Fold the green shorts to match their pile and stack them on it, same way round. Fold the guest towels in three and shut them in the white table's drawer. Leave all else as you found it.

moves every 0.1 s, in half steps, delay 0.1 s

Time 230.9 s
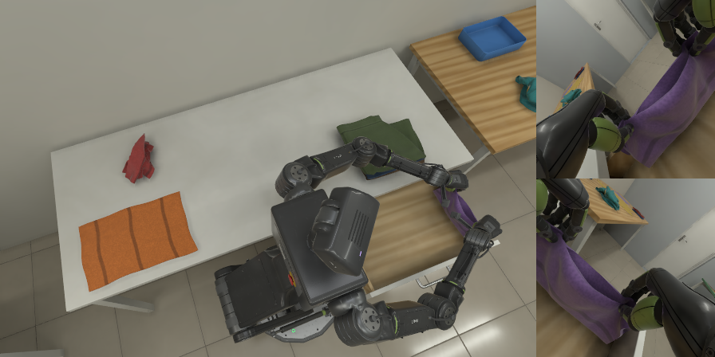C565 R705817340524597511580474555000t516546621i522561627m505559626r487550621l472552610e625774261 L690819382523596513403524495000t520452620i521436627m504441626r488447622l473445609e582761395

R480534491 L480532493
R472528489500500502500 L472530491500500500500
R467526486 L467528488
R463526487 L463526487498500502500
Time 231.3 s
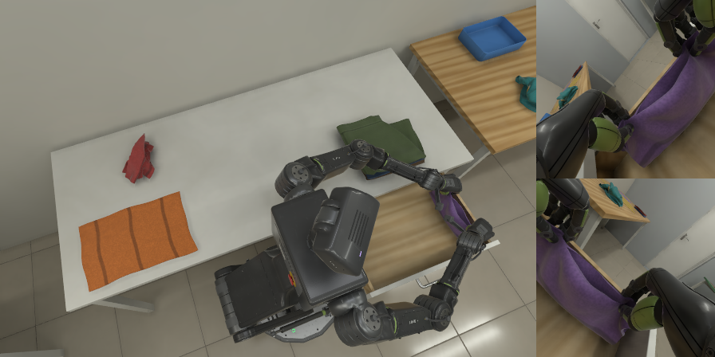C565 R701824339523597511580475555000t516546621i522561627m505559626r487550621l472552610e623777261 L686826380523596513403524495000t520452620i521436627m504441626r488447622l473445609e580765395

R463526487500500502500 L461524487
R465524488499500504500 L465524488499502504500
R468526490 L467528488
R470528489499500504500 L472528489499500504500
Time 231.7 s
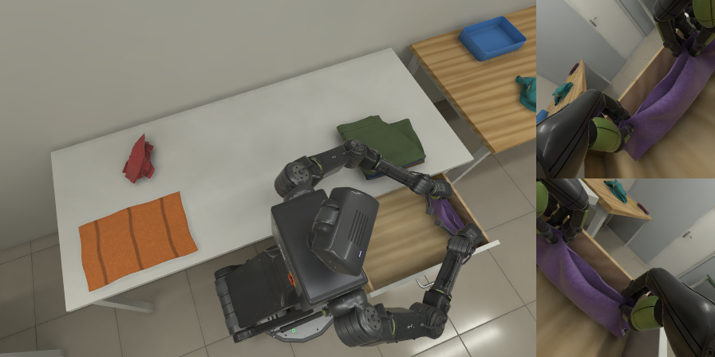C565 R694830337521597511580476555000t516546621i522561627m505558626r487550621l472552610e620783255 L679832378521597512402521495000t520452620i521436627m504441626r488447622l473445609e576769398

R474526491499500504500 L474526491499500504500e494508501
R480520493499500504500 L482518493499500504500
R487514496 L487514494
R493508497 L491508498
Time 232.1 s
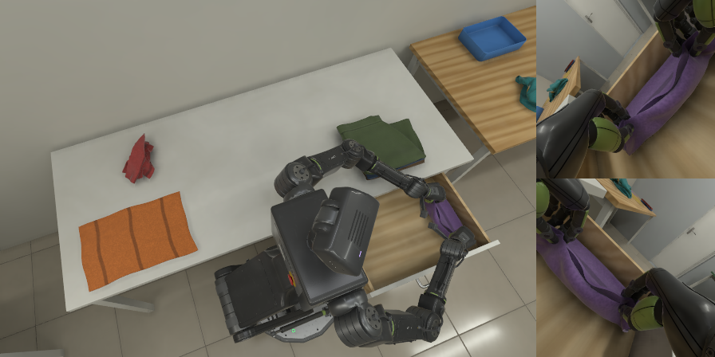C565 R690836335519598510581479555000t516546621i522561627m505558626r487550621l472552610e618786253 L674837376518598512402519495000t520452620i521436627m504441626r488447622l473445609e574771399

hold
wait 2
L498498498
R496498499 L498500498
R496502499498500500500 L496502499
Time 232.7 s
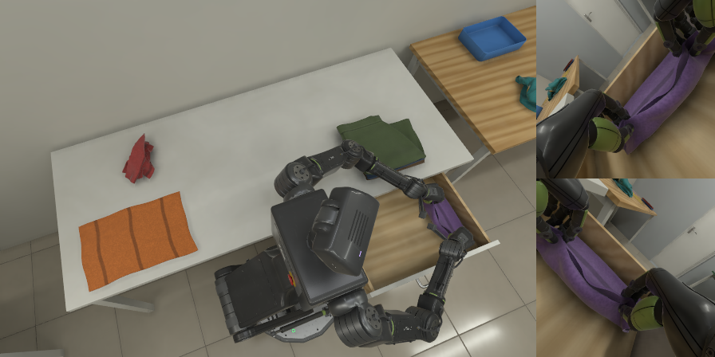C565 R689837335519598510581479555000t516546621i522561627m505558626r487550621l472552610e617786253 L673838376518598512402519495000t520452620i521436627m504441626r488447622l473445609e573772399

R494506499 L496506499
R494506499 L495506497500500502500
R493506497500500502500 L495508497498500502500
R495506497e504496499 L493506497
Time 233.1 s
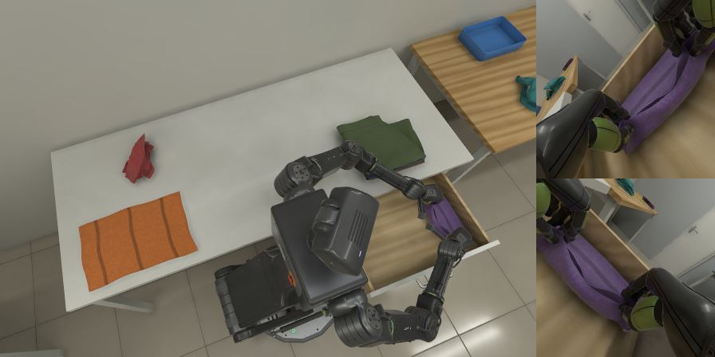C565 R688838335518598509581480555000t516546621i522561627m505558626r487550621l472552610e617787253 L673840376517598511402518495000t520452620i521436627m504441626r488447622l473445609e573773398

R495508497498500502500 L493508497
R494506499 L494508499500500502500
R494508499 L494508499
R493508497500500502500 L494508499
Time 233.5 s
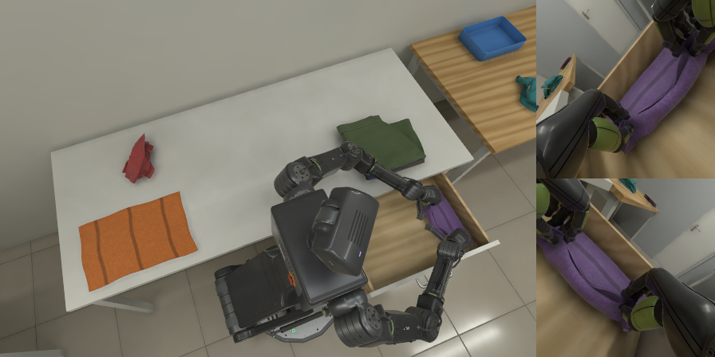C565 R687840334517598508581481555000t516546621i522561627m505558626r487550621l472552610e617787253 L672842376516598511402517494000t520452620i521436627m504441626r488447622l473445609e573774398

R493508497 L493508497498500502500
R493506497 L493508497
R496504499498500500500 L496506499
R498502498
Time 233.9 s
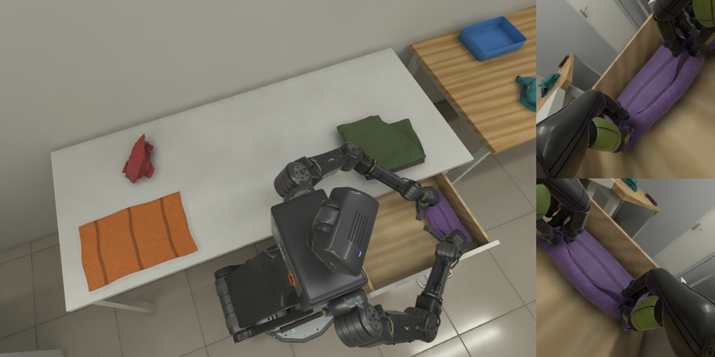C565 R686842334516598508581482555000t516546621i522561627m505558626r487550621l472552610e617787253 L671844375515598510401515494000t520452620i521436627m504441626r488447622l473445609e573775398

L498500498
hold
R498500498
hold
Rt504530482i497473488m500486493 Lt501474484m501512494
R495498497t502520490i498479492m500490495r500502500l500503500 L496496499t499484492i499522492m500509496r500499500l500498500
R493496495t500499500i498493497m500498498r500508501l499509500 L492496499t496503501i500510497m500502498r500494500l500494500
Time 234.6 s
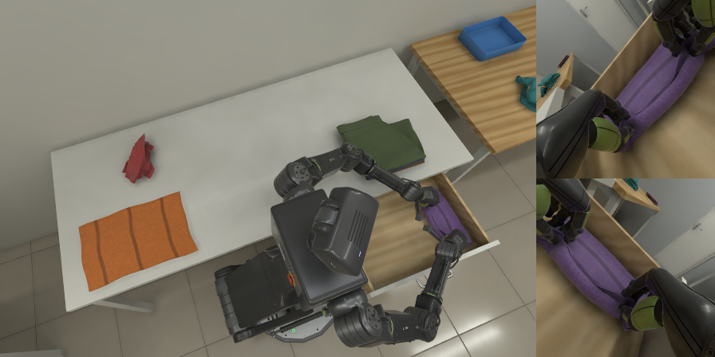C565 R686843334516598508581483555000t516546621i523561627m504558626r487550621l472552610e617787253 L671844375515598510401516494000t520452620i521436627m504441626r488447622l473445609e573775397

R493496495t499488503i498499499m500502499r501509500l500507500 L492496499t495514504i500504498m500498499r500492500l499492500
R493496497t499483503i498502499m500505499r501509500l499510500 L492496499t495519504i500501498m501495499r500491500l500493500
R493496497t499484502i499503499m501505499r500507500l500507500 L491494498t495517503m501495500r500494500l500494500
R493494497t499488501i499506499m500506500r500507500l501507500 L492494499t497514501i500495500m500493500r500493500l500493500
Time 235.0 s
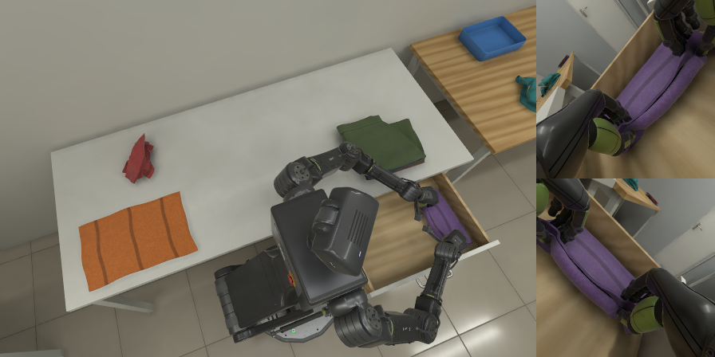C565 R685842333516598508581483555011t515535624i521561626m504561625r488560621l472561610e616788251 L670844375515598510401515494012t516465624i521438625m504439625r488439622l472438609e572775398

R493494495t500496500m500504500r500505500l501505499 L494494499t500504500m500496500l500495500
R493494495t500497499i500506500m500506500r500506500l500506499 L493494497t501502499i500494500m500496500r500494500l500494500
R491494498m500504500l500505500 L491496498i500496500
R494494499t500499500r500503500 L492496499m500498500
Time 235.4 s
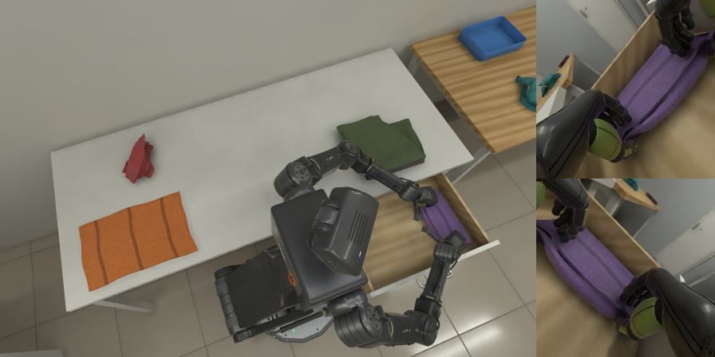C565 R684842332516598507582483555028t515525624i520567625m504567625r488567621l473569609e616788250 L668843375515598510401515494028t515476624i521432625m504432625r488432622l472430609e571775400

R496496499
hold
hold
R491494496500500502500 L491496496500498502500
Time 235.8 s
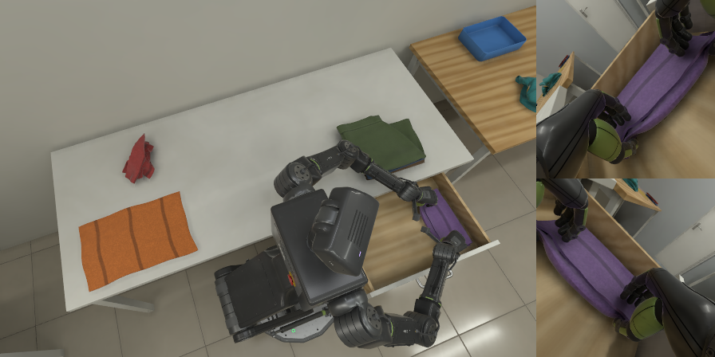C565 R683841332516598508582483555031t515524624i521570625m504570625r488570621l473573609e616788249 L667843375515598510401515494031t515476624i521430625m504430625r488429622l472428609e570775400

R480492493499500506500 L480494491499498504500
R472488489498500509500 L470488489498500509500
R465480488498498511500 L463482487496500511500e495482519
R463470488498498509500 L463470487498500509500
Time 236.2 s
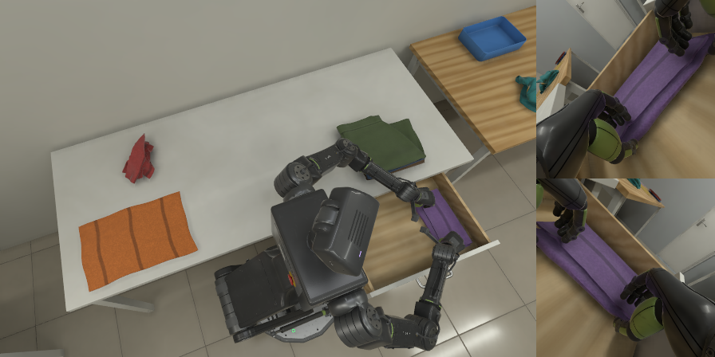C565 R679840331511599507582487555031t515524624i521570625m504570625r488570621l473573609e616788247 L663842373510599509401511493031t515476624i521430625m504430625r488429622l472428609e569775402

R465462488t500497500i500502500m500503500r500503500l500502500 L465462488499500504500t500503500i500498500m500497500r500498500l500497500
R470456489498500502500 L470456489
R476452490 L474452493i500498500m500498500r500498500
R480450493500500500500 L480448493
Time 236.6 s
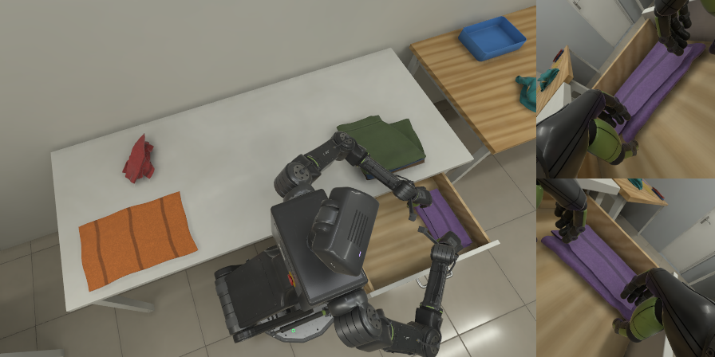C565 R672832328508599506582490556035t515522624i521572625m504573625r488573621l473574609e616787241 L656834370508599508401508493036t515479624i521428625m504427625r488428622l472425609e566771407

R482448493502500498500 L483448495502500498500
R484446493501500496500e509486484 L483448495
R486446492501500496500t500497500i500503500m500502500r500502500l500503500e511484484 L483446495502500498500t500503500i500497500m500498500r500497500l500497500
R484448493502500498500 L485444495501500496500
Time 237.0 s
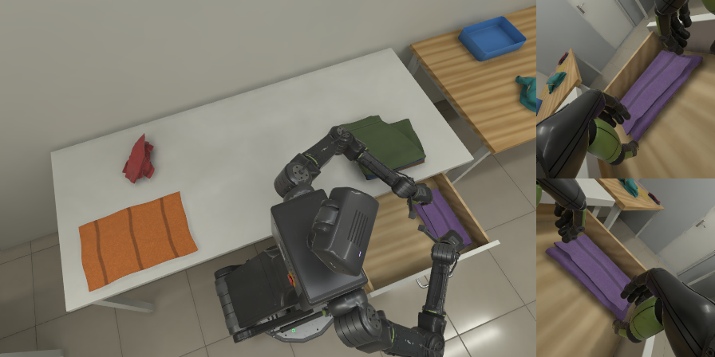C565 R669821327511599506582488556036t515521624i521572625m504573625r488573622l473575609e617785238 L652823370509599509401510493037t515479624i521427625m504427625r488427622l472425609e564767411

R484448493502500498500r500502500 L483446497501500496500m500498500e495476515
R484448491 L481448497e495474515
R482448491500500498500 L479450496e496476513
R482448491500500498500 L479448494502500498500e496476513
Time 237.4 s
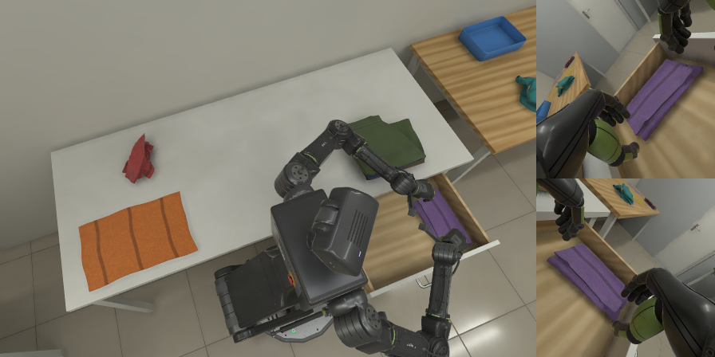C565 R666810325512599508582486555041t514519624i521575625m504575625r488576622l473577609e618782235 L649812369512599510401513493042t515482624i521425625m504425625r487424622l472422609e563762415

R482448489502500498500 L479448496e492480514
R480448490 L477450496e494480511
R480448490500500498500 L477450496
R482452489 L477452498502500498500
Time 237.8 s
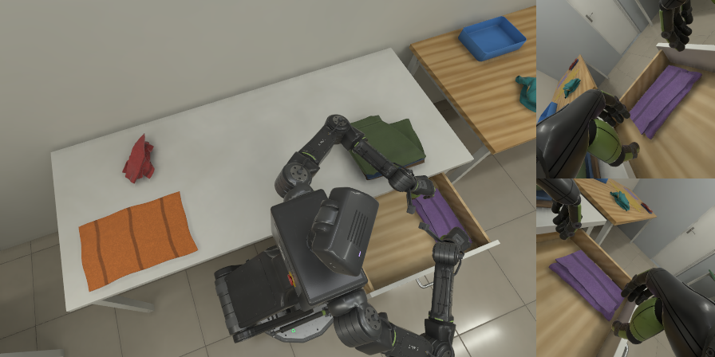C565 R662800323514599508582484555041t514519624i521575625m504575625r488576622l473577609e620779233 L645801368513599510401514493042t515482624i521425625m504425625r487424622l472422609e561758418

R482458489500500498500 L479458496
R486466490 L483466497
R489476494 L487474498
R493486497
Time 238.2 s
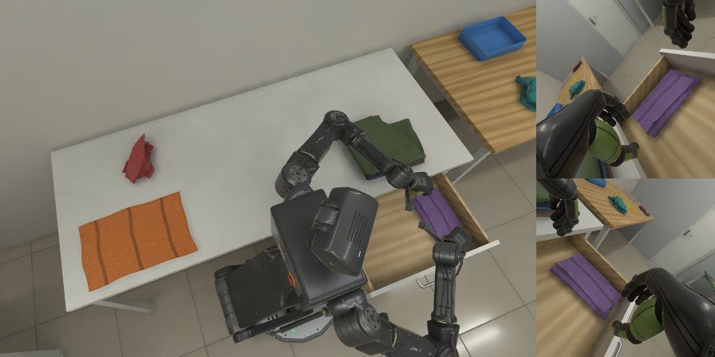C565 R659792321515598508582483555041t514519624i521575625m504575625r488576622l473577609e621776232 L641793368514598511401515493042t515482624i521425625m504425625r487424622l472422609e560754420

L498496498
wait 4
R498498500
hold
R498498500
hold
hold
hold
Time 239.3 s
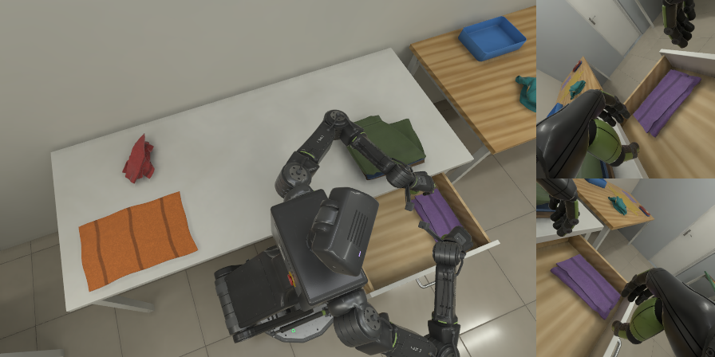C565 R658791321515599508582483555041t514519624i521575625m504575625r488576622l473577609e622776232 L641792368514598511401515493042t515482624i521425625m504425625r487424622l472422609e560754420

B493500507
B482501520
B469501535
B458501547
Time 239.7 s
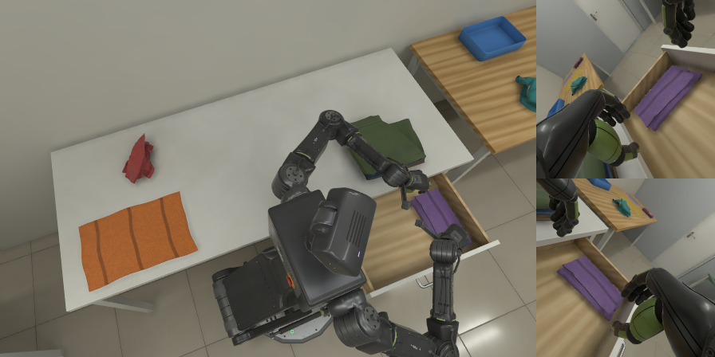C565 R654791325514599509580484558041t514519624i521575625m504575625r488576622l473577609e620776233 L634793370513598511402514490042t515482624i521425625m504425625r487424622l472422609e554754420

B448501558
L496496499 B441501566
B437501570
B435500572
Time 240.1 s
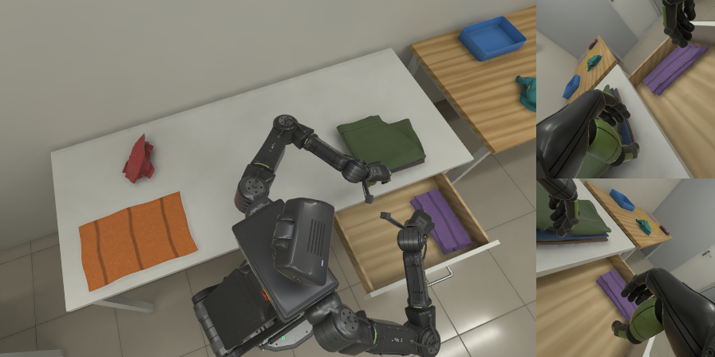C565 R625790338513599511568483571041t514519624i521575625m504575625r488576622l473577609e610776242 L597792380512598514405515472042t515482624i521425625m504425625r487424622l472422609e514754415

B436500571
B441500567
B448501559
B456501549
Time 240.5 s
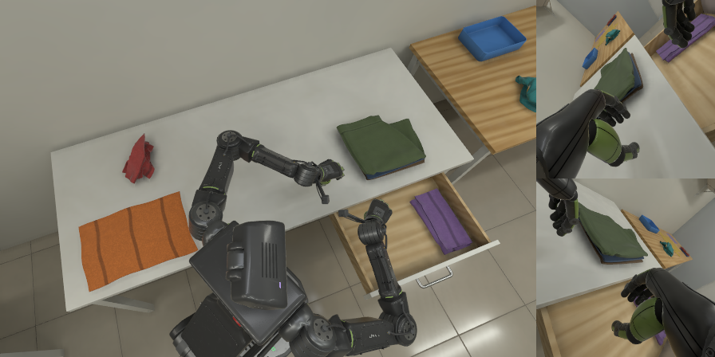C565 R590790347511598514552483584041t514519624i521575625m504575625r488576622l473577609e596776250 L555792382509598516413515454042t515482624i521425625m504425625r487424622l472422609e466754399

L504500501500500500500 B467501537
B480501523
B492501510
B498502506
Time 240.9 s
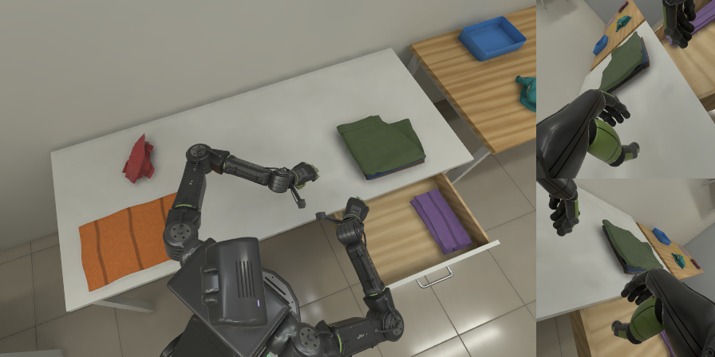C565 R573790348510598515544483588041t514519624i521575625m504575625r488576622l473577609e587776254 L535792380508598517418516445042t515482624i521425625m504425625r487424622l472422609e440754387

B497505513
B494509524
B490513534
L489494496 B487516542
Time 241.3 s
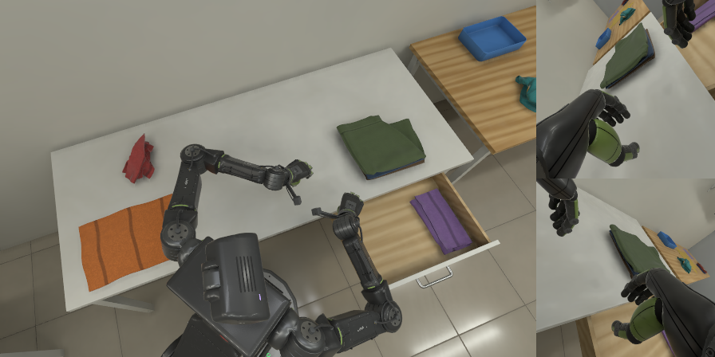C565 R568791355508599515539483590041t514519624i521575625m504575625r488576622l473577609e585776258 L528793384506598517420515441042t515482624i521425625m504425625r487424622l472422609e433754385

B484519550
B483522558
B481524564
B479525570
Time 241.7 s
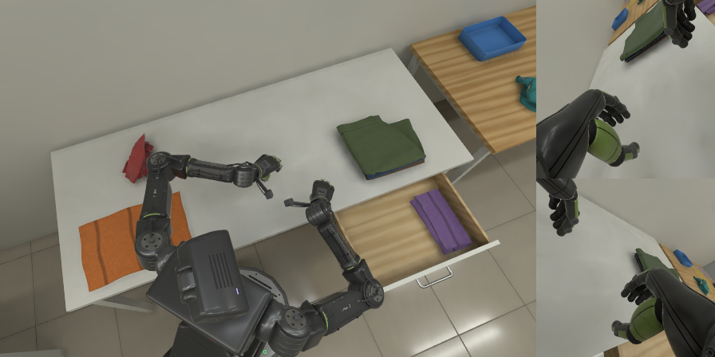C565 R541791368506599516524483595041t514519624i521575625m504575625r488576622l473577609e575776275 L497792391503598518431515430042t515482624i521425625m504425625r487424622l472422609e406754378

B477527575
B476529579
B475530581
B474530582
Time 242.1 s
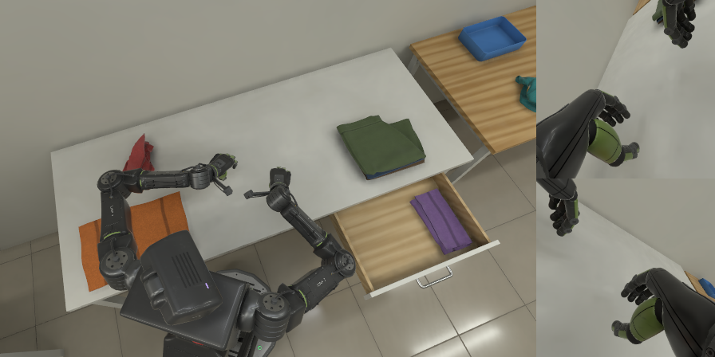C565 R501791380502599517502483599041t514519624i521575625m504575625r488576622l473577609e555776297 L453792393499598518448515416042t515482624i521425625m504425625r487424622l472422609e368754361

B474530582
B475529581
B476528579
B477528576
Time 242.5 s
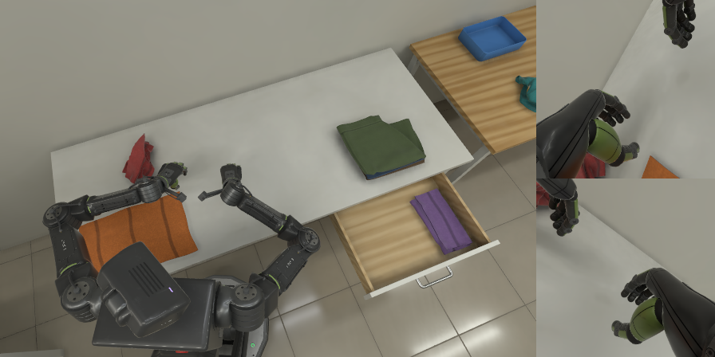C565 R455791383498599517478483596041t514519624i521575625m504575625r488576622l473577609e529776315 L406792384495598517470515406042t515482624i521425625m504425625r487424622l472422609e331754332

B478526572
B480524566
B482522559
B485520552
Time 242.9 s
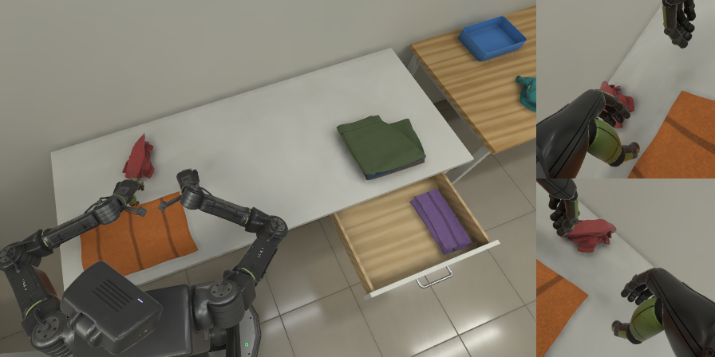C565 R417791377495599516459483590041t514519624i521575625m504575625r488576622l473577609e502776326 L368792367492598516490515402042t515482624i521425625m504425625r487424622l472422609e306754300

B487516544
B490513535
B492510526
B495507517
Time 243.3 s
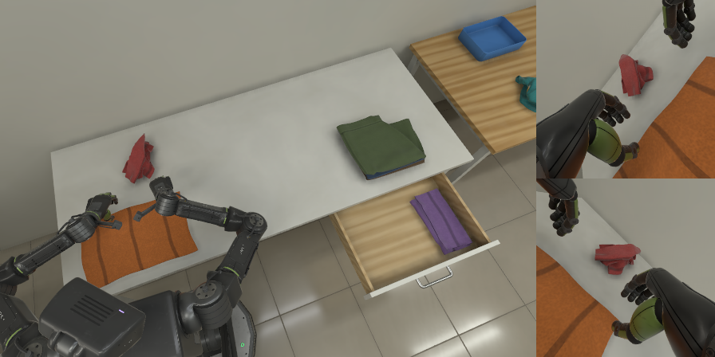C565 R396791369493599515448483584041t514519624i521575625m504575625r488576622l473577609e485776329 L348792354490598515502515401042t515482624i521425625m504425625r487424622l472422609e294754277

B498503508
hold
hold
hold
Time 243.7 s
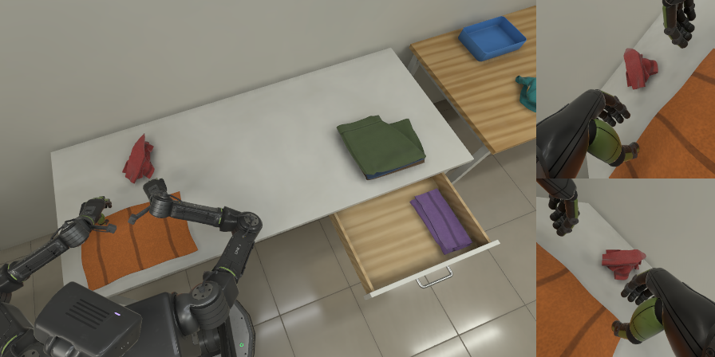C565 R392791368492599515446483583041t514519624i521575625m504575625r488576622l473577609e480776330 L345792351490598515505515401042t515482624i521425625m504425625r487424622l472422609e291754271

hold
hold
hold
hold
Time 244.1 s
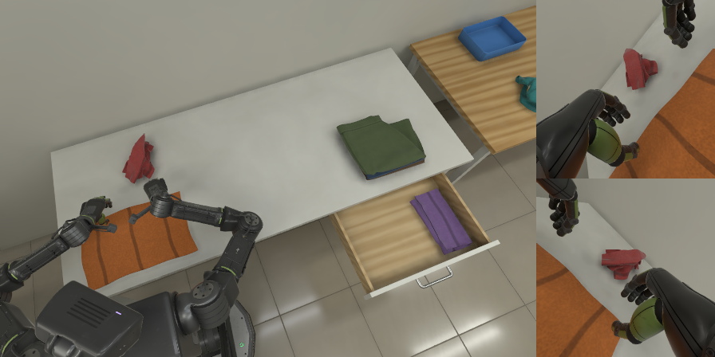C565 R392791368492599515446483583041t514519624i521575625m504575625r488576622l473577609e480776330 L345792351489598515505515401042t515482624i521425625m504425625r487424622l472422609e291754272

R495496487500494500500 L494496499500506500500
R491492473500488498500 L483494497500512498500
R484488456498480498500 L471492495497518496500
R475486444498472498500 L462490495497524496500
